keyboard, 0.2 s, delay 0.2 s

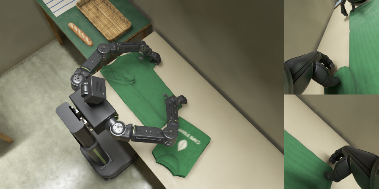R 197 1999 802, 0 100 0, 82 0 57, 31, tips 13 17 104, 18 61 105, 4 62 105, -11 63 102, -23 64 92. L 21 1998 1137, 0 100 0, -96 0 26, 30, tips 13 -18 104, 18 -60 105, 3 -61 105, -10 -61 103, -23 -63 91. Base. Camera 2030, -4 92 40, 100 4 0

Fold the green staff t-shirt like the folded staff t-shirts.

R> d1 f5 L> f6
